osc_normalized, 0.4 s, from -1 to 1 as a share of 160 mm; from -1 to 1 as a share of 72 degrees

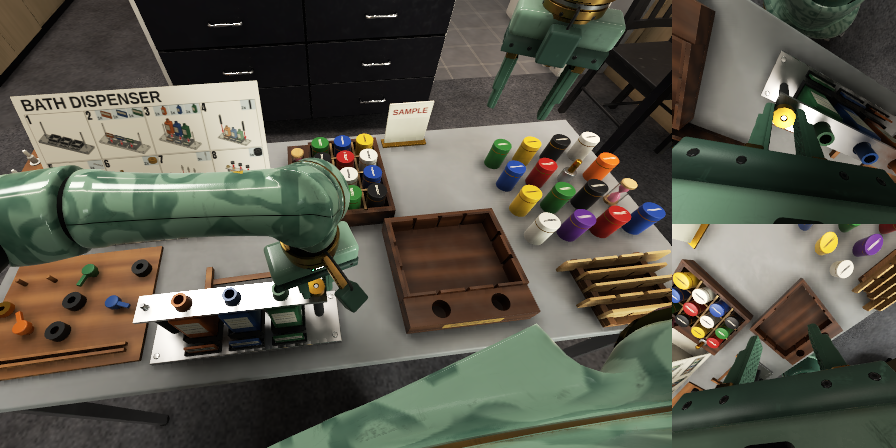R 415 -424 310, 1 1 -100, -71 -71 -1, 59. L 336 -73 132, 0 0 -100, 1 100 0, 25. Base. Head -22 55. Camera 143 -27 585, 53 -21 -82, -38 -93 0

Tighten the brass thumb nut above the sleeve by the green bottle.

[0.000, 0.000, 0.000, 0.000, 0.000, 0.000, -0.07, 0.005, 0.000, -0.001, -0.001, -0.006, -0.613, 0.73, 0.000, 0.000, 0.000, 0.000, 0.000]
